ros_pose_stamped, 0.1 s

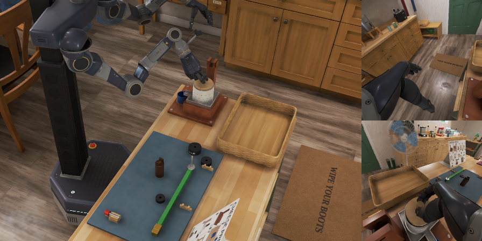R 583 30 201, 50 16 -85, 35 -93 3, 15, tips 15 30 124, 23 59 125, 6 60 125, -10 43 56, -22 42 51. L 524 349 292, 18 -27 -95, -82 -57 1, 96, tips 15 12 123, 21 -106 124, 4 -106 125, -13 -107 122, -28 -104 102. Base. Camera 695 -1633 1450, -9 73 -68, 99 15 3
right_pose: {position: {x: 0.5825, y: 0.0302, z: 0.2006}, orientation: {x: -0.946, y: -0.177, z: -0.269, w: 0.037}}
right_gripper: {position: 0.0148}
right_thumb: {thumb_x: 0.0151, thumb_y: 0.0300, thumb_z: 0.1238}
right_index: {index_x: 0.0234, index_y: 0.0593, index_z: 0.1252}
right_middle: {middle_x: 0.0062, middle_y: 0.0604, middle_z: 0.1251}
right_ring: {ring_x: -0.0101, ring_y: 0.0425, ring_z: 0.0560}
right_little: {little_x: -0.0219, little_y: 0.0416, little_z: 0.0507}
left_pose: {position: {x: 0.5237, y: 0.3488, z: 0.2915}, orientation: {x: 0.874, y: -0.458, z: 0.143, w: 0.081}}
left_gripper: {position: 0.0960}
left_thumb: {thumb_x: 0.0150, thumb_y: 0.0120, thumb_z: 0.1231}
left_index: {index_x: 0.0211, index_y: -0.1056, index_z: 0.1242}
left_middle: {middle_x: 0.0040, middle_y: -0.1062, middle_z: 0.1253}
left_ring: {ring_x: -0.0126, ring_y: -0.1069, ring_z: 0.1215}
left_little: {little_x: -0.0281, little_y: -0.1044, little_z: 0.1022}
base: {forward: 0.0000, left: 0.0000, turn_left: 0.000}

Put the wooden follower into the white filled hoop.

right_pose: {position: {x: 0.5819, y: 0.0305, z: 0.1963}, orientation: {x: -0.946, y: -0.177, z: -0.269, w: 0.037}}
right_gripper: {position: 0.0005}
right_thumb: {thumb_x: 0.0159, thumb_y: 0.0471, thumb_z: 0.1182}
right_index: {index_x: 0.0224, index_y: 0.0517, index_z: 0.1225}
right_middle: {middle_x: 0.0058, middle_y: 0.0515, middle_z: 0.1213}
right_ring: {ring_x: -0.0103, ring_y: 0.0428, ring_z: 0.0560}
right_little: {little_x: -0.0214, little_y: 0.0412, little_z: 0.0513}
left_pose: {position: {x: 0.5237, y: 0.3486, z: 0.2916}, orientation: {x: 0.874, y: -0.458, z: 0.143, w: 0.081}}
